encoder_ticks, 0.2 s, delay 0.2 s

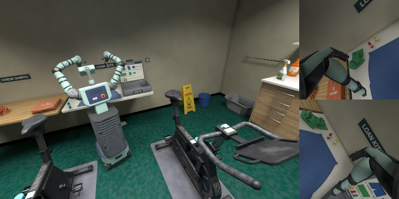R joints 22 141 21 88 164 -100 51, 422 -333 452, -10 0 -100, 100 0 -10, 81, tips 13 -10 103, 18 89 104, 3 90 105. L joints 159 50 -93 87 144 -107 103, 452 16 456, 1 0 -100, -100 0 -1, 81, tips 13 10 103, 18 -89 104, 3 -90 105. Torso joints 163. Base. Camera -1494 270 822, 73 -51 -46, -60 -80 -8
2302,3650,2283,3048,3911,910,2633,81,13,-10,103,18,89,104,3,90,105,3858,2617,993,3042,3691,828,3220,81,13,10,103,18,-89,104,3,-90,105,163,0,0,2048

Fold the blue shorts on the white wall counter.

2303,3649,2283,3048,3911,910,2633,81,13,-10,103,18,89,104,3,90,105,3858,2617,993,3041,3691,828,3220,81,13,10,103,18,-89,104,3,-90,105,162,0,0,2048
